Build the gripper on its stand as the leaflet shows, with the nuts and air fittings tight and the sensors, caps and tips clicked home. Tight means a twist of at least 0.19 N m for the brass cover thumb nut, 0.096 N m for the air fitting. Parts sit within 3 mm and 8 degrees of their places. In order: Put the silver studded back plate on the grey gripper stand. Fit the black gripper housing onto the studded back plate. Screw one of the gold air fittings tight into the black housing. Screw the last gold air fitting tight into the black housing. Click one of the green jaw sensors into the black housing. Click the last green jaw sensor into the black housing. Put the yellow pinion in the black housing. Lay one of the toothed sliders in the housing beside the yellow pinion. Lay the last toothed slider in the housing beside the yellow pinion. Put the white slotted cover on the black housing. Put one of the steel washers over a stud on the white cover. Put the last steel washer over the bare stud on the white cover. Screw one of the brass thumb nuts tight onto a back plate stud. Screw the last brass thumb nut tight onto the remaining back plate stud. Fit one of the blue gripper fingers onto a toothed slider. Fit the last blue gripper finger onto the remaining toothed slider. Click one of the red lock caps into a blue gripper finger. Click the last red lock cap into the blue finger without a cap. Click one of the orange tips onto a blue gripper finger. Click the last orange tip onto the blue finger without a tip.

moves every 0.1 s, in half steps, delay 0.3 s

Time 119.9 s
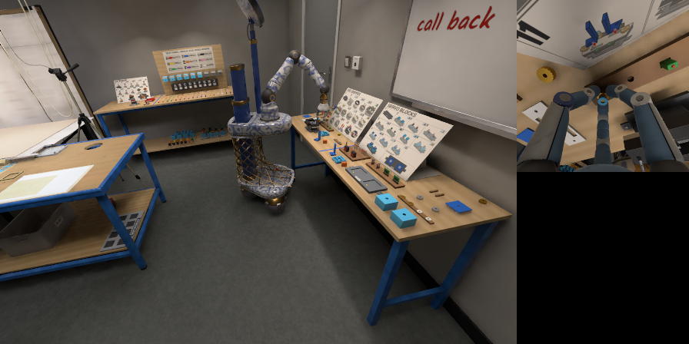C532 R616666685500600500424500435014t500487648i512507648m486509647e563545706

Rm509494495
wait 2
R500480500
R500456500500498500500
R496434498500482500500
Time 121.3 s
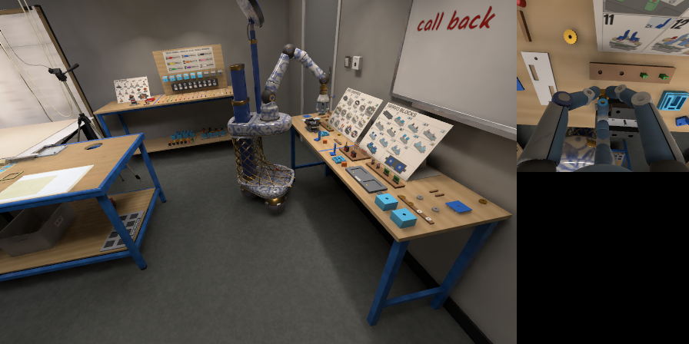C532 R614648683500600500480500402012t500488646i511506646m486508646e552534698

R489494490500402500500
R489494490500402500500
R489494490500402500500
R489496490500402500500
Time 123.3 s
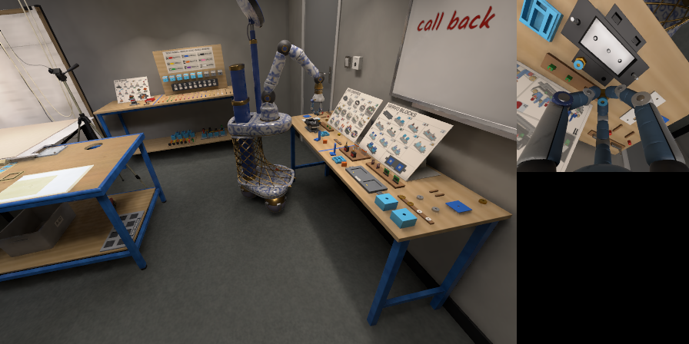C532 R602645673499600499458500591011t500487646i511506646m486508646e542527674

R495512496498410501500
R498508497500430500500
R498504497500452500500e502502480
R499502498500476500500
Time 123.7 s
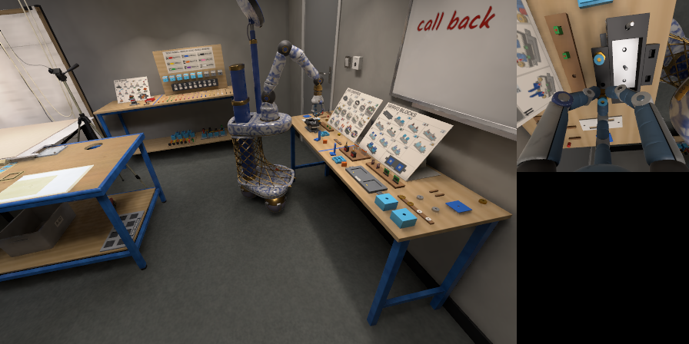C532 R601647672499600499407499538011t500487646i511506646m486508646e542527671

hold
Rt500507497i493496496m509494495
R500500500500500500500
hold
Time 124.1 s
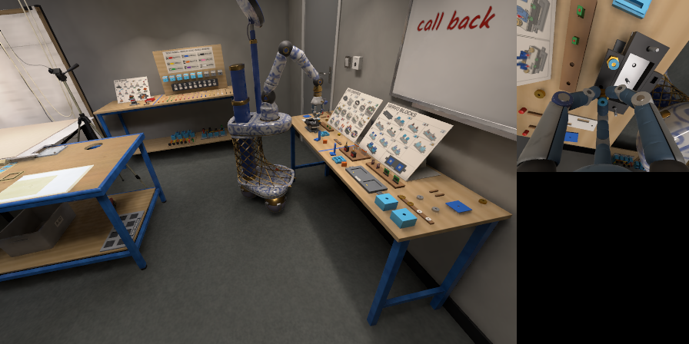C532 R600648672499600499400499500011t500487646i511506646m486508646e543528667

hold
hold
R502506499503500501500
R504514500
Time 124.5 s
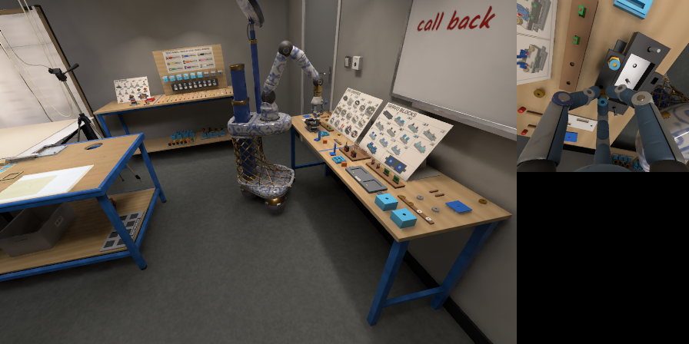C532 R600649672499600499400499499012t500487646i511506646m486508646e543528667

R506514501e512508485
R501508502e505506485
R498504501e501502490
R499502503e502502492
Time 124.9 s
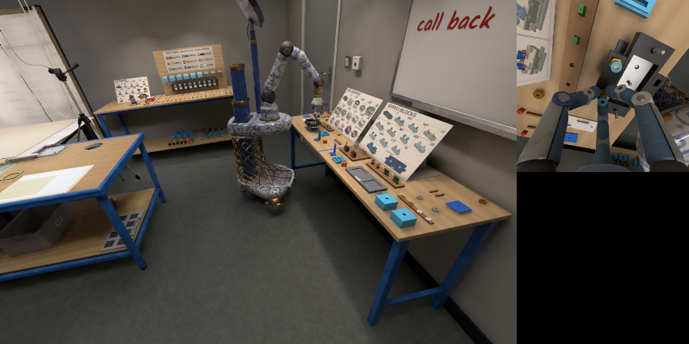C532 R601651672499600500400499499012t500487646i511506646m486508646e544529666

R501504502e502502492
R500504500e502504492
R500504500
Rt500509495i490495495m510493494
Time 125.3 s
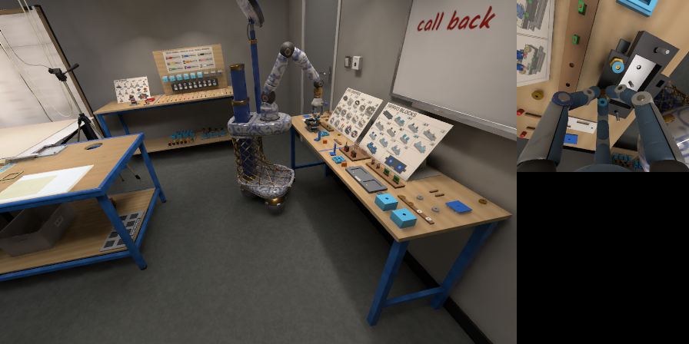C532 R601652672499600500400499499012t500487646i511506646m486508646e545530664

Rt500511495m512492494
Ri489494494m512492493
hold
hold
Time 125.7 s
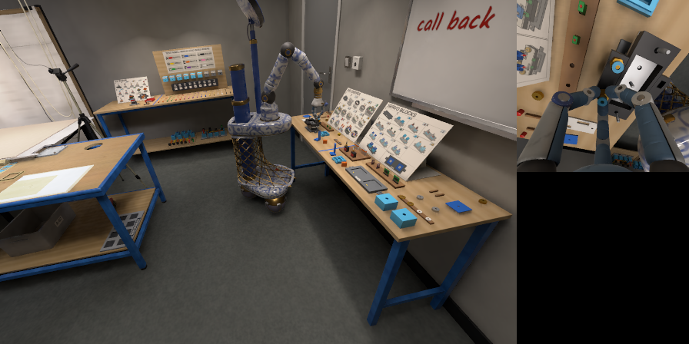C532 R601652672499600500400499499012t500487646i511506646m487508645e545530663

hold
R498500501
R498498501e499500494
R499496498e498500489
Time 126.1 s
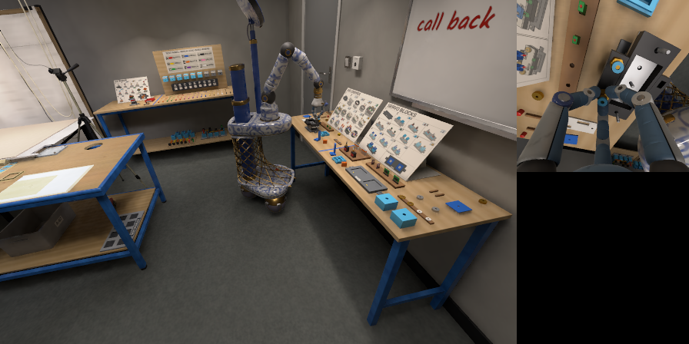C532 R601652672499600500400499499011t500488646i511506646m487508645e545530663

R499496498t500507496i493496496m508494496e496500490
R498494501e496500493
R497492499e494498494
R498488497498500501500e492496495
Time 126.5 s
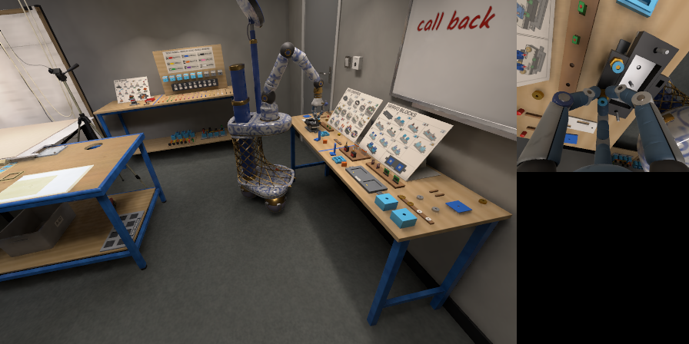C532 R601651672499600500400499499012t500488646i511506646m487508645e545530662

R496488498e491496496
R497492499e492498498
Re497500499
hold
